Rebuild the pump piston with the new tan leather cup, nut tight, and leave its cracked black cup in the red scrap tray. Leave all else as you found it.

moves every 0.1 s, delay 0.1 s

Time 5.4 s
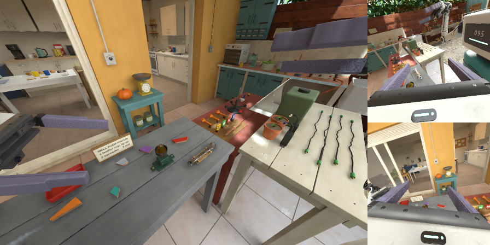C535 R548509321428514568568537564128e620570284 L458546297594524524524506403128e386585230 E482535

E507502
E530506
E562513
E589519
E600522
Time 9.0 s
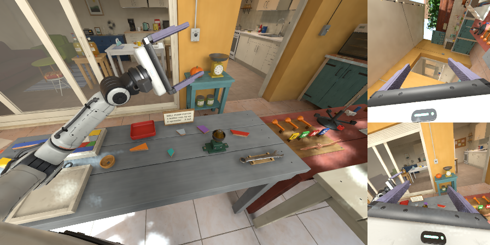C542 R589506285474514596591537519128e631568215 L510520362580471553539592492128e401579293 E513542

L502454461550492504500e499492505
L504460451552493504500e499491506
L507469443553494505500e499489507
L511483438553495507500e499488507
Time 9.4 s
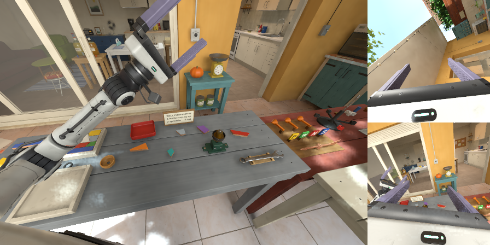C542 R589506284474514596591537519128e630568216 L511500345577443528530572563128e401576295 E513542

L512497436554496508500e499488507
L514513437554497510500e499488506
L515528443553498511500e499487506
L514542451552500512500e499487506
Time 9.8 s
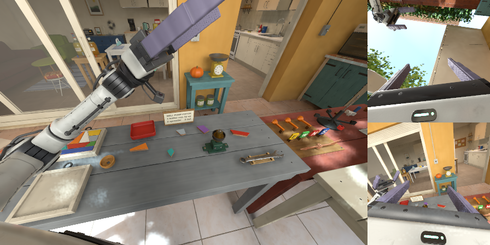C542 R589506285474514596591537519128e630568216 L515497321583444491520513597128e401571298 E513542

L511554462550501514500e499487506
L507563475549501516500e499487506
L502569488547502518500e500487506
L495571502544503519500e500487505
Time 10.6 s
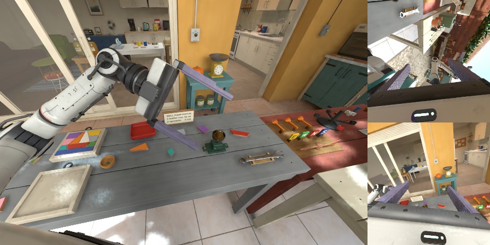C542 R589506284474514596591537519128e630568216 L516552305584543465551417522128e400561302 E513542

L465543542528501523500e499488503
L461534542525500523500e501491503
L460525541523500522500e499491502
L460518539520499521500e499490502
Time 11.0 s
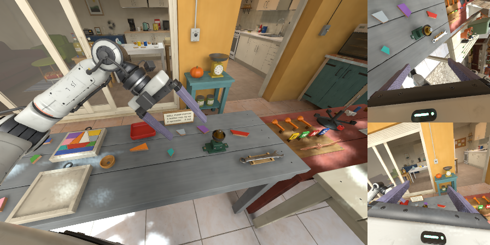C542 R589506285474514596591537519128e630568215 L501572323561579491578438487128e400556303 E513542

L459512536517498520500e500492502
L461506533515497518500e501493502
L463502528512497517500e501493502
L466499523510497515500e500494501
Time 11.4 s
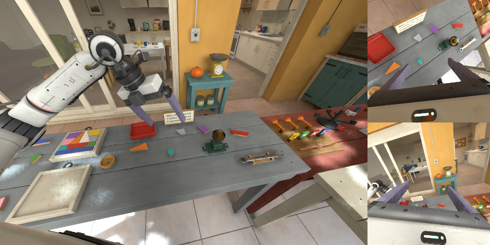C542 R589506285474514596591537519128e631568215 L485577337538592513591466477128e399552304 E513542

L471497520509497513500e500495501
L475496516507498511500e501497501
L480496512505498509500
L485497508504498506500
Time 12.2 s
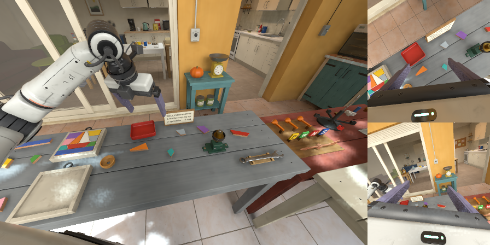C542 R589506284474514596591537519128e630568216 L464575351507594534598500480128e399549304 E513542

hold
hold
R500505506498499505460
R500512515496497511460
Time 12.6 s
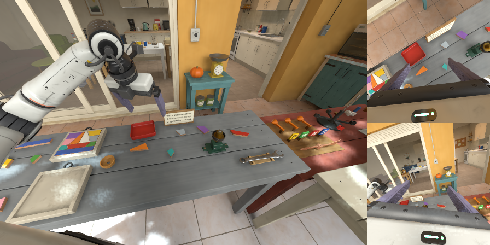C542 R589507285474514596591538519128e630568216 L464575351507594533598500479128e399549304 E513542

R499522526493495519460
R497529535490494526500
R495533540487494528460
R493534541485495527472
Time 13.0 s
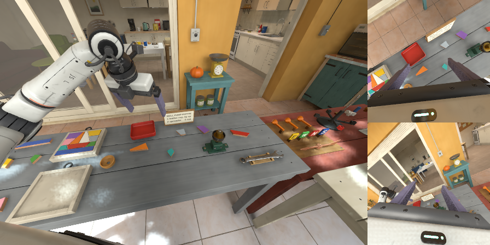C542 R588517298461515591572567519088e626577218 L464575351507594533598500479128e399549304 E513542

R489534541483496525500
R486534541480497524500
R483533540478499522500e503494515
R480532539477500519500e503490522
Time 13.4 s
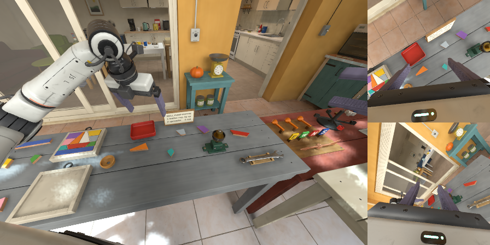C542 R582533316448523582539592499060e623581221 L464575351507594533598500479128e399549304 E513542

R475531537474502517500e503485529
R472531536472504514500e500483537
R469530533471506511500e495482545
R467528530469508508500e489481551
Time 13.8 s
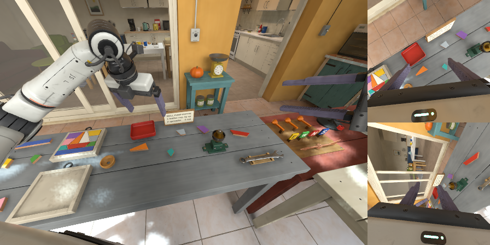C542 R570547333443541571516590460060e623576234 L464575351507594533598500479128e399549304 E513542

R466527525469511504500e482479554
R466526521469512501500
R467525517469514498500
R469525513470515494500
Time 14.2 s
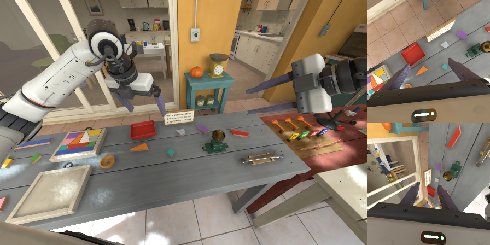C542 R555559343450569553501562421060e616567257 L464575351507594533598500479128e399549304 E513542

R472525509472515491500
R475525506474516489500e466465536
R480527502475517487500e469459529
R487528500476517485500e466457525
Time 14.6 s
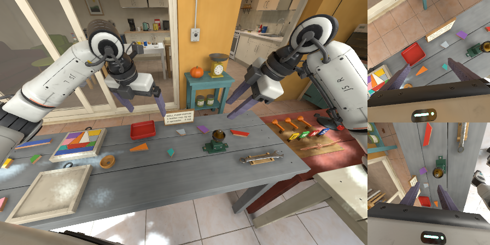C542 R543571347472592527486524404060e600553277 L464575351507594533598500479128e399549304 E513542

R494527498479515483500e465463520
R499525497483513484500e465471515 Le500500500
R501521498491508490500e479486508
R501516499497503496500
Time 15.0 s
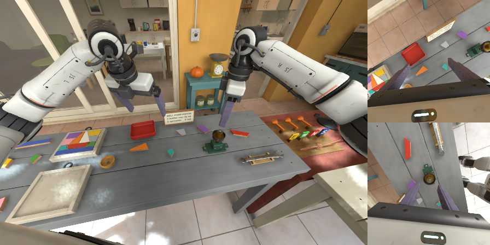C542 R540583346498600501467500405060e584536286 L464575351507594533598500479128e399549304 E513542

R501509499
hold
hold
hold
hold
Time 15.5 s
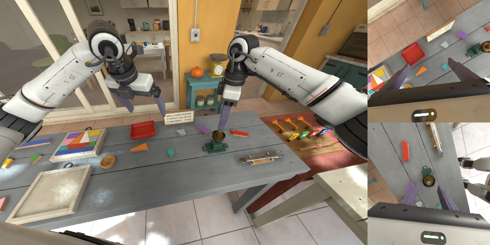C542 R540586346500600500466500406060e582537286 L464575351507594533598500479128e399549304 E513542

R499508501500500500470
R498516501
R498522500500499500500
R499523500
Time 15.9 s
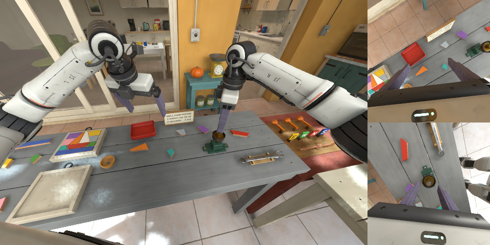C542 R540591346500600500467500406060e582539286 L464575351507594533598500479128e399549304 E513542

R500520500
R500514500
R500508500
hold
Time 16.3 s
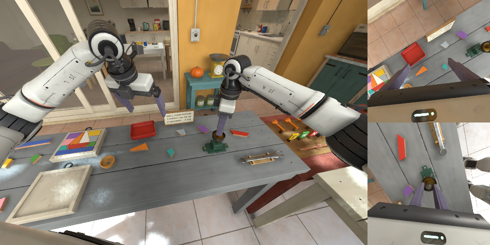C542 R540599346500600500467500406030e583543286 L464575351507594533598500479128e399549304 E513542

hold
R500499500500500500470
hold
R500500500
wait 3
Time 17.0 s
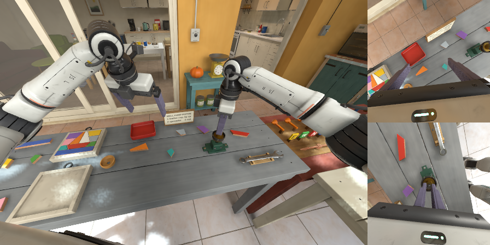C542 R540599346500600500467500406016e583543286 L464575351507594533598500479128e399549304 E513542

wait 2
R500501501500492500500
R500501501500483500500
R500501501500473500500
R501501501500466500500
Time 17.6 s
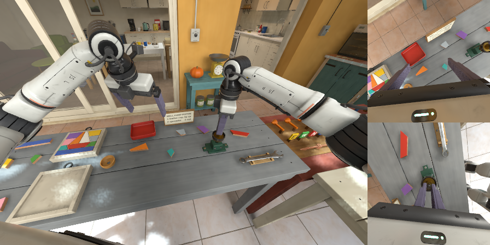C542 R540599346500600500479500402016e583543286 L464575351507594533598500479128e399549304 E513542

R501501501500477500500
R501501501500492500500
hold
hold
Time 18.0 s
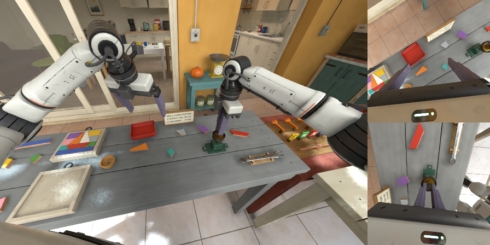C542 R540599346500600500512500401016e584543286 L464575351507594533598500479128e399549304 E513542

R500501501500477500500
R500501501500454500500
R500501501500447500500
R500501501500446500500
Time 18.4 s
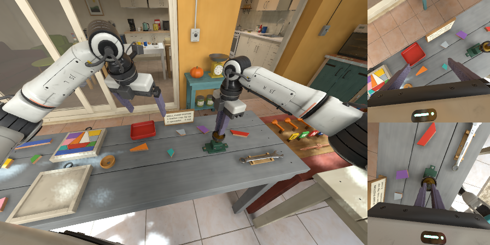C542 R540599346500600500544500410016e584542286 L464575351507594533598500479128e399549304 E513542

R500501502500446500500
R499501502500446500500
R499501502500446500500
R499501503500446500500
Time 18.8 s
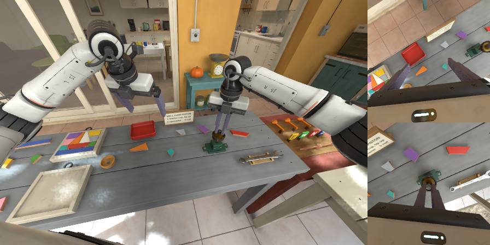C542 R540598346500600500596500471016e584541286 L464575351507594533598500479128e399549304 E513542

R498501503500446500500
R498501503500445500500
R497501503500445501500
R497501502500446501500
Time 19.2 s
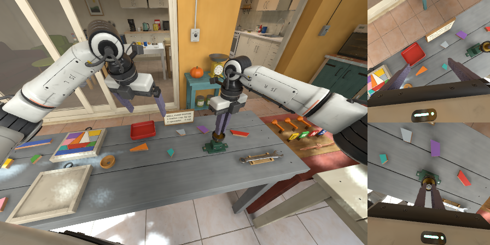C542 R540598346501600500586500551016e584540286 L464575351507594533598500479128e399549304 E513542

R496501502500446501500
R496501502500445501500
R496501502500445501500
R496501501500446501500
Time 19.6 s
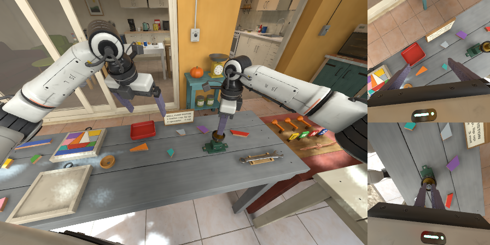C542 R541598346501600500531500595016e584539286 L464575351507594533598500479128e399549304 E513542

R495501501499446501500
R495501500499445501500
R496501500500445501500
R496501499499446500500
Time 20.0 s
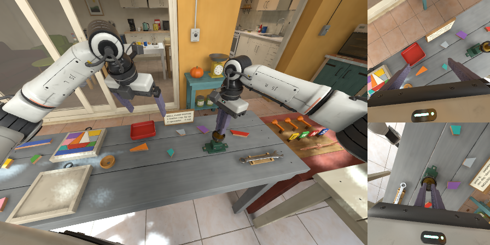C542 R540598346501600500443500582016e584538286 L464575351507594533598500479128e399549304 E513542

R496501499499446500500
R496501499499445500500
R497501498499445500500
R497501498499449500511
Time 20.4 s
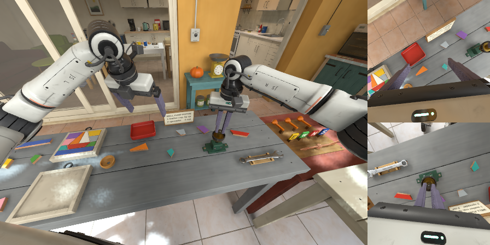C542 R540598346500600501401500514016e584538286 L464575351507594533598500479128e399549304 E513542

R498501498499469500500
R498501498499489500500
hold
R500500500500503500500
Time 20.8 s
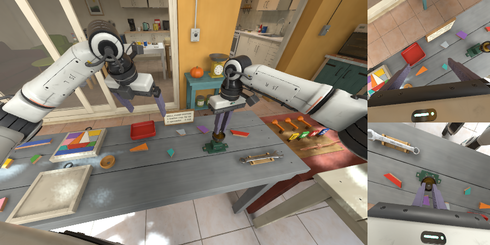C542 R540598346500600501406500466022e585538286 L464575351507594533598500479128e399549304 E513542

R500500500500522500500
R500500500500542500500
R500500500500551500500
R500500500500552500500
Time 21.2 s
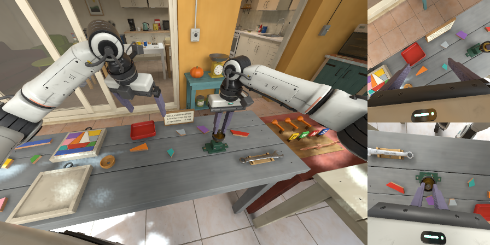C542 R540598346500600500400500498027e584538286 L464575351507594533598500479128e399549304 E513542

R500500500500552500500e499504501
R500500500500553500500
R500500500500553500500
R500499500500552500500
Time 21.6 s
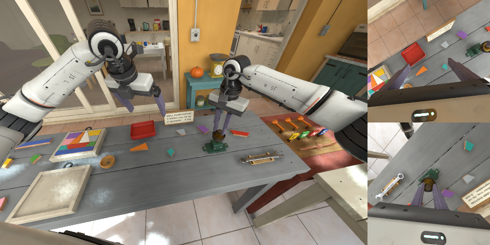C542 R540598346501600500423500563027e584539286 L464575351507594533598500479128e399549304 E513542

R500500500500552500500
R500500500500552500500
R500500500501552500500
R500500500501552500500
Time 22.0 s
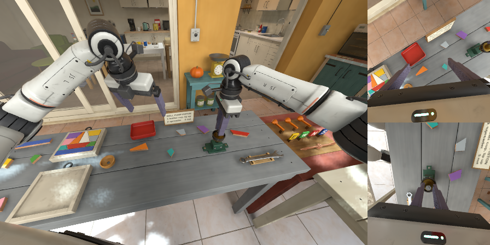C542 R540598346501600499502501600027e584539286 L464575351507594533598500479128e399549304 E513542

R500500500500552500500
R500500500500552500500
R500500500500552500500
R500500500500552500500
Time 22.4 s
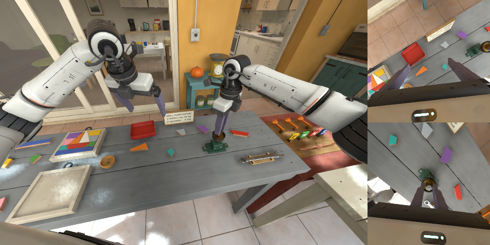C542 R540598346500600500574500568027e584539286 L464575351507594533598500479128e399549304 E513542

R500500500500553500500
R500501500500553500500
R500501500500552500500
R500500500500552500500
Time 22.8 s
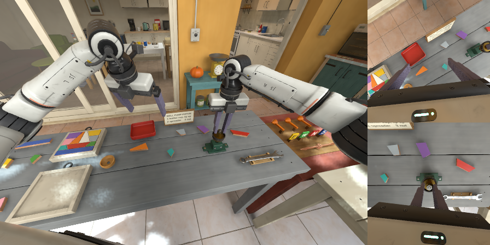C542 R540598346500600499600500493027e584540286 L464575351507594533598500479128e399549304 E513542

R500499500500552500500e500504500
R500500500500552500500
R500500500500552499500
R500499500500552499500
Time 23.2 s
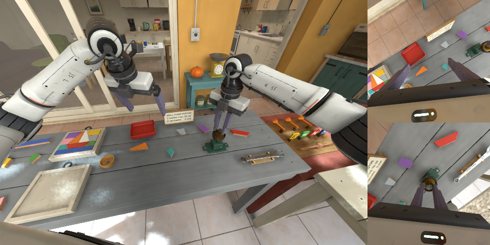C542 R540597346499600500565500424027e584540286 L464574351507594533598500479128e399549304 E513542

R499500500500552500500
R500501500500549500500
R500500500500530500500
R500500500500510500500
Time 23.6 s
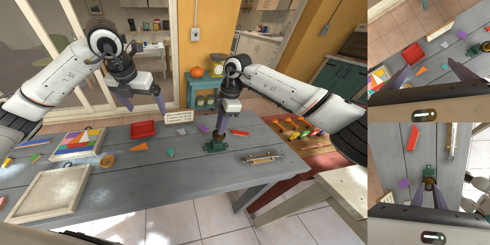C542 R540597346500600500492500400027e584541286 L464574351507594533598500479128e399549304 E513542

hold
R500500500500500500485
hold
hold
hold
